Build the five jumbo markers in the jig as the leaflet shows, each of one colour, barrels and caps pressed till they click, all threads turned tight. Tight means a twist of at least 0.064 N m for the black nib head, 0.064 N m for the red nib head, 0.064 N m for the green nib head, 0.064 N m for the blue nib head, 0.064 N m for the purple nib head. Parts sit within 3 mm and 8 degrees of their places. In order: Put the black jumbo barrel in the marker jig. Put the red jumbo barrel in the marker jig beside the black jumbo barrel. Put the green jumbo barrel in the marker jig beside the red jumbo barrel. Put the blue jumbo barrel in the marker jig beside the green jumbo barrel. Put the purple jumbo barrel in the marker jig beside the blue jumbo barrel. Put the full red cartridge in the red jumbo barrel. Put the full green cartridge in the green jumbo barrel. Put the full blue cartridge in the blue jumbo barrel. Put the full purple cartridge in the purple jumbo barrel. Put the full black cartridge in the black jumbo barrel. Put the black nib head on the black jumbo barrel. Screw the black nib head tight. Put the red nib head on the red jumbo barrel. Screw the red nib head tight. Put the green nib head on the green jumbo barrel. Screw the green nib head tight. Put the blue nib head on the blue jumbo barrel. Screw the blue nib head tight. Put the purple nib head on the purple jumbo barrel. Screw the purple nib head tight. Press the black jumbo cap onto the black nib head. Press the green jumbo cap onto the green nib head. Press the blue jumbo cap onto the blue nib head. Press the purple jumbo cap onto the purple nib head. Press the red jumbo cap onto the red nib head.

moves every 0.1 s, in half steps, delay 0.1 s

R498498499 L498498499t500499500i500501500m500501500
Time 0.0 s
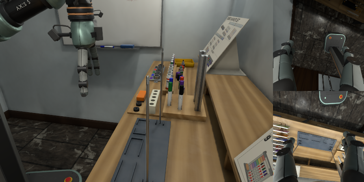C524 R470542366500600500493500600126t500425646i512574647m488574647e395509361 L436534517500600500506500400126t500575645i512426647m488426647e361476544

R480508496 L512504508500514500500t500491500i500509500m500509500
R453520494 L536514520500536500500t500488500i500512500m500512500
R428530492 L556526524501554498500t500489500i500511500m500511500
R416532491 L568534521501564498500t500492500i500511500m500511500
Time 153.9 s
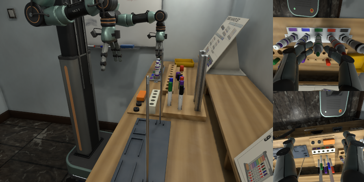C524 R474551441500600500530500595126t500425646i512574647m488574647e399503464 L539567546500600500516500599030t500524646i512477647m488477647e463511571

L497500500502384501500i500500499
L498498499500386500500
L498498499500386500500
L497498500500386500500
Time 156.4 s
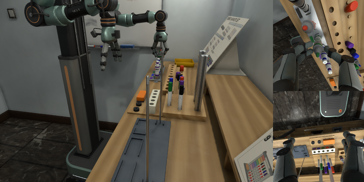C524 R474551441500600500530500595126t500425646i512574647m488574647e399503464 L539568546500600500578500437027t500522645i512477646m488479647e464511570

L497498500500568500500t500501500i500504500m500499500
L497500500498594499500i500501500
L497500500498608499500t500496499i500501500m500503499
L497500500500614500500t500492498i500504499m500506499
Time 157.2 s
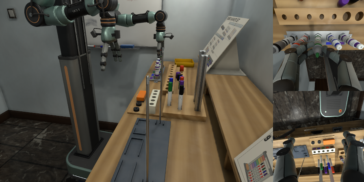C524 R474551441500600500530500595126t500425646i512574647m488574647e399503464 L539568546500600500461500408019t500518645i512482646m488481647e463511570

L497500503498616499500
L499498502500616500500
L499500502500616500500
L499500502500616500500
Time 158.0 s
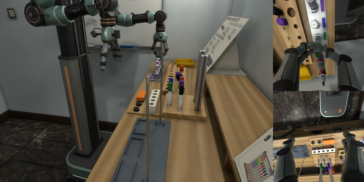C524 R474551441500600500530500595126t500425646i512574647m488574647e399503464 L539568546500600500414500551019t500518645i512482646m488482647e463510570

L500500500500616500500
L500500500500616500500
L500500500500614500500
L500500500500614500500
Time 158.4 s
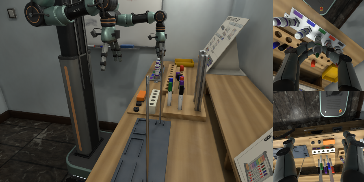C524 R474551441500600500530500595126t500425646i512574647m488574647e399503464 L539568546500600500481500598019t500518645i512482646m488482647e463511571

L500500500500614500500
L500500500500616500500
L498500499500614500500
L498500499500614500500
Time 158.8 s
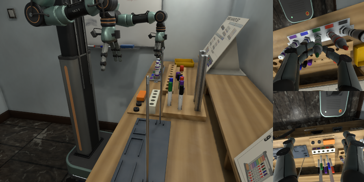C524 R474551441500600500530500595126t500425646i512574647m488574647e399503464 L539568546500600500561500579019t500518645i512482646m488482647e464511570

L498500499500616500500
L498500499500612500500
L497500500500576500500
L497500500500532500500
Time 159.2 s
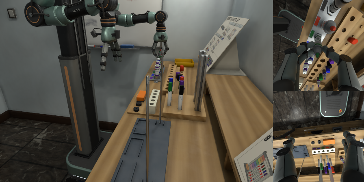C524 R474551441500600500530500595126t500425646i512574647m488574647e399503464 L539568546500600500600500507019t500518645i512482646m488482647e464511570

hold
L499500502
Lt500493498i500504499m500507498
L499498502500498500500t500497499i500502499m500503499
L499498502500494500500t500501500i500499500m500499500
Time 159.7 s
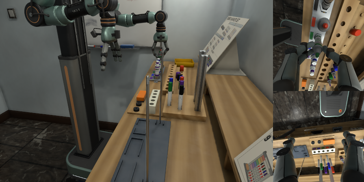C524 R474551441500600500530500595126t500425646i512574647m488574647e399503464 L539568546500600500600500493019t500518645i512482646m488482647e464511570

L499498502500468500500t500502500i500498500m500498500
L499498502500436500500t500503500i500497500m500497500
L499498502500412500500t500503500i500496500m500497500
L499498502500396500500m500497500
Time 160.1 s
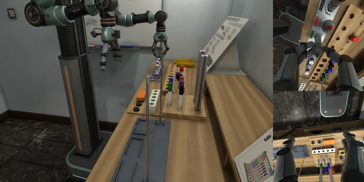C524 R474551441500600500530500595126t500425646i512574647m488574647e399503464 L539568546500600500598500518024t500520646i512480646m488479647e464511570

L499498502500390500500t500502500i500499500m500498500
L497498500500388500500t500502500
L497498500500386500500
L497498500500384500500i500500501
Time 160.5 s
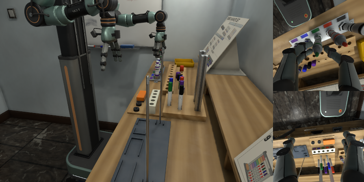C524 R474551441500600500530500595126t500425646i512574647m488574647e399503464 L539568546500600500557500582029t500523646i512477646m488477647e464511571

L497498500500384500500m500501500
L497500500502384501500
L497500500502386501500
L498498499500386500500
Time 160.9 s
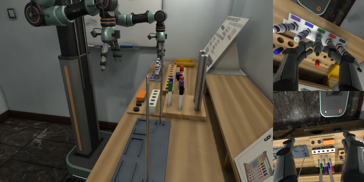C524 R474551441500600500530500595126t500425646i512574647m488574647e399503464 L539568546500600500475500597030t500524646i512477647m488477647e463511571

L498498499500388500500
L497498500500388500500
L497498500500388500500
L498498499500386500500
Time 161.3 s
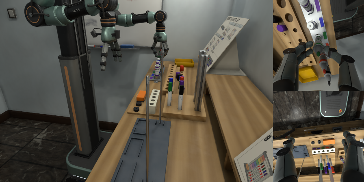C524 R474551441500600500530500595126t500425646i512574647m488574647e399503464 L539568546500600500411500546030t500524646i512477647m488477647e463511570

L500500500500386500500
L500500500500388500500
L500498500500392500500
L498498499500434500500
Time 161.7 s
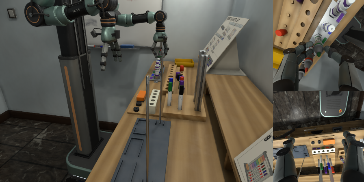C524 R474551441500600500530500595126t500425646i512574647m488574647e399503464 L539568546500600500407500463030t500524646i512477647m488477647e463511570

hold
L497498500500496500500
hold
hold
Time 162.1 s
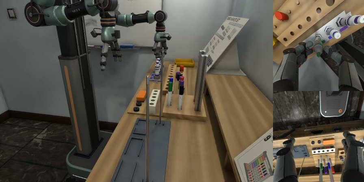C524 R474551441500600500530500595126t500425646i512574647m488574647e399503464 L539568546500600500422500438030t500524646i512477647m488477647e463511570

L499500502500504500500t500495500i500506500m500505500
L499500502500510500500m500506500
L499500502500538500500t500495500i500507500m500506500
L499498502500568500500t500500499i500507500m500506500
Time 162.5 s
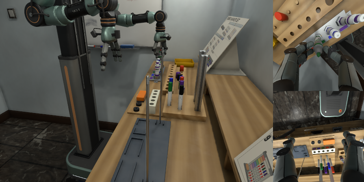C524 R474551441500600500530500595126t500425646i512574647m488574647e399503464 L539568546500600500420500440023t500521646i512481647m488481647e463511570

L499498502500592500500t500498499i500503499m500502499
L499500502500606500500t500494498i500504498m500504498
L499500502500614500500t500490497i500505497m500505498
L499500502498612499500t500489497i500507497m500506498
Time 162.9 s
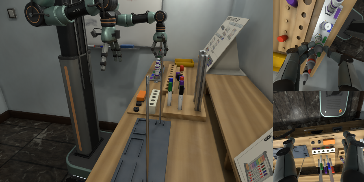C524 R474551441500600500530500595126t500425646i512574647m488574647e399503464 L539568546500600500400500500021t500521646i512484647m488483647e463511570

L499498502498612499500
L499498502500616500500
L502500501500612500500
L502500501500614500500m500507498
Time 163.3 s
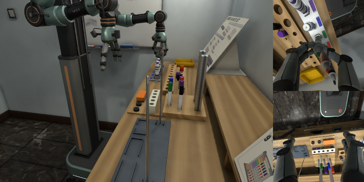C524 R474551441500600500530500595126t500425646i512574647m488574647e399503464 L539568546500600500433500574019t500519645i512483647m488483647e463511570

L500498500498614499500
L500500500498614499500
L500500500500614500500
L500500500500612500500
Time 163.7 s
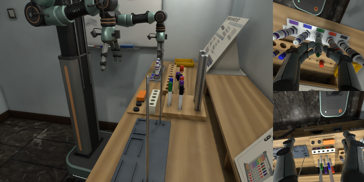C524 R474551441500600500530500595126t500425646i512574647m488574647e399503464 L539568546500600500512500599019t500519645i512483647m488483647e463511571

L500500500500614500500
L500500500500614500500
L498500499500614500500
L498500499498612499500
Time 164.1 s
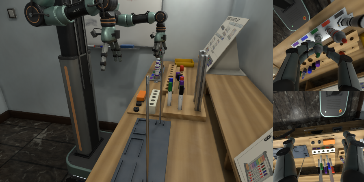C524 R474551441500600500530500595126t500425646i512574647m488574647e399503464 L539568546500600500582500557019t500519645i512483647m488483647e464511570

L500500500498600499500
L500500500500558500500
hold
Li500511497m500503499
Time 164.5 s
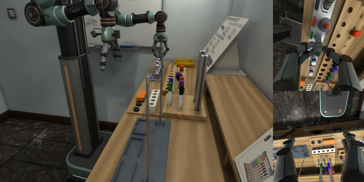C524 R474551441500600500530500595126t500425646i512574647m488574647e399503464 L539569546500600500600500495019t500519646i512481647m488485646e464511570

hold
Lt500494498i500507498m500502499
L499498502500498500500t500499500i500502500m500501500
L499494502t500501500i500499500m500499500
L499488502500498500500t500502500i500498500m500498500
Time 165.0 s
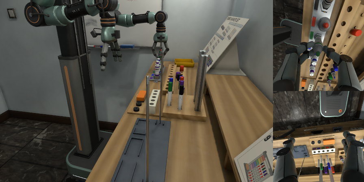C524 R474551441500600500530500595126t500425646i512574647m488574647e399503464 L539569546500600500600500495019t500520646i512481647m488485646e464511570

L499478502t500503500i500496500m500496500
L499458502t500505499i500495499m500493499
L503442503500486500500t500510499i500490499m500486499
L514440502500446500500t500508500i500492499m500489500
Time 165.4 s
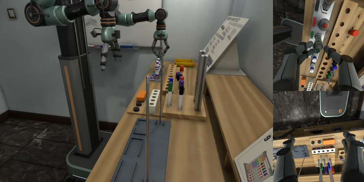C524 R474551441500600500530500595126t500425646i512574647m488574647e399503464 L539564546500600500600500495027t500523646i512477647m488481646e464511570

L529452503500408500500
L547480506500392500500i500498500
L562504508500390500500
L564518507500390500500
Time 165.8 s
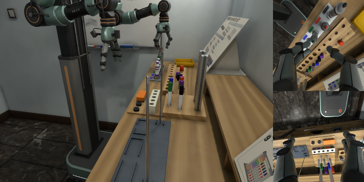C524 R474551441500600500530500595126t500425646i512574647m488574647e399503464 L545554547500600500586500551043t500531646i512470647m488471646e471511571

L563524509500388500500
L562528508500390500500
L559530505500390500500
L557532504500388500500
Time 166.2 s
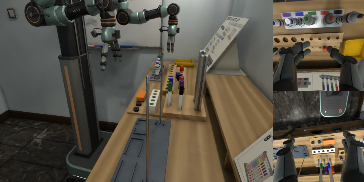C524 R474551441500600500530500595126t500425646i512574647m488574647e399502464 L560560548500600500523500597044t500531646i512470647m488470646e484509573

L554534504501390498500
L551540501501388498500
L544544498500388500500
L535542496500388500500
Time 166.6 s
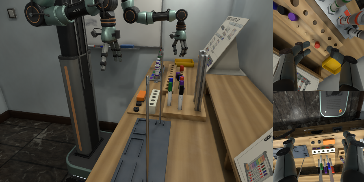C524 R474551441500600500530500595126t500425646i512574647m488574647e399502464 L572568549499600500444499583044t500531646i512470647m488470646e496506571

L527534496501402498500
L513516498500444497500
L500502500
hold
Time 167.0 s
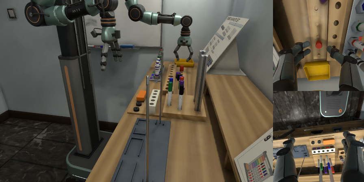C524 R475551441500600500530500595126t500425646i512574647m488574647e399502464 L578575548499600500405499531044t500531646i512470647m488470646e502504568

hold
hold
hold
B500496501
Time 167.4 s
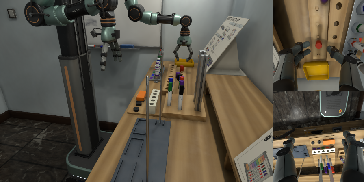C524 R474551441500600500530500595126t500425646i512574647m488574647e399502464 L578575548500600500405500530044t500531646i512470647m488470646e502504568

B501487502
B503475504
B504463506
B505452508
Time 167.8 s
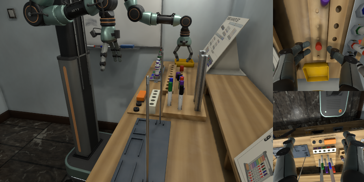C524 R474550438500600499530501595126t500425646i512574647m488574647e398502459 L577576546500600499405500530044t500531646i512470647m488470646e500504564

B505445509
B506438511
B507436511
B507436511
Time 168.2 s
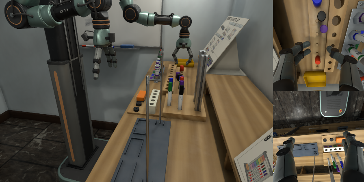C524 R471551415500600500527500596126t500425646i512574647m488574647e395502434 L571575525500600500404500527044t500531646i512470647m488470646e494504542

B507437510
B506441510
B505446509
B504454508
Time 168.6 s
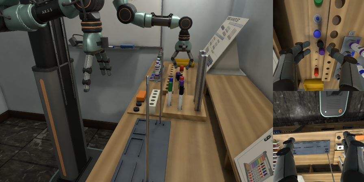C524 R469551389500600500524500597126t500425646i512574647m488574647e392503407 L566575503500600500403500524044t500531646i512470647m488470646e488504518

B504466506
B503477504
B501489502
hold
